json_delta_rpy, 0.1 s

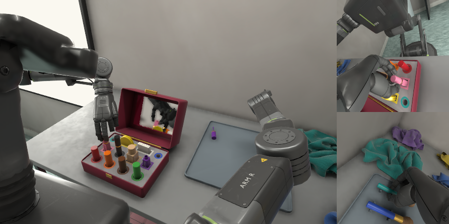R 718 -454 25, 21 -1 -98, -5 -100 0, 1, tips 15 35 124, 16 57 125, 7 45 63, -10 43 56, -22 41 51. L 446 146 116, -1 1 -100, 84 54 0, 25, tips 15 -27 124, 24 -67 125, 6 -67 125, -10 -41 64, -21 -39 57. Base. Camera -7 -254 559, 80 29 -53, 34 -94 0

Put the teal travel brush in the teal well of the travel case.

{"right": {"grip": 0.00}, "left": {"position": {"x": 0.0, "y": 0.9, "z": 0.8}, "rotation": {"roll": 0.1, "pitch": -0.1, "yaw": 11.1}, "ring": {"ring_x": 0.0, "ring_y": 0.1, "ring_z": 1.4}}}
